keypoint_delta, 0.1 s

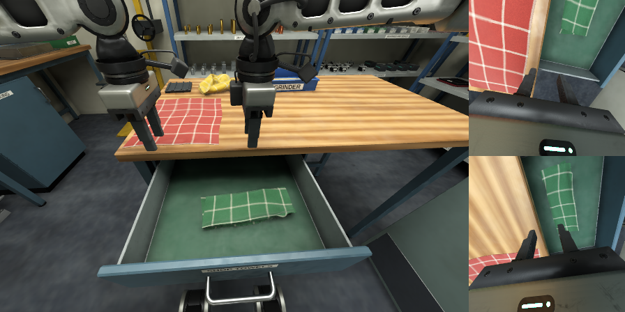R 37 207 291, 0 100 -1, 7 -1 -100, 43. L -176 205 278, 0 100 -1, 6 -1 -100, 43. Base. Head -3 43. Camera 1115, 0 68 73, 100 0 0

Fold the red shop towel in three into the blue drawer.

R469498534500499506500501497 L470497534498500495498500504 B500500500 E501500
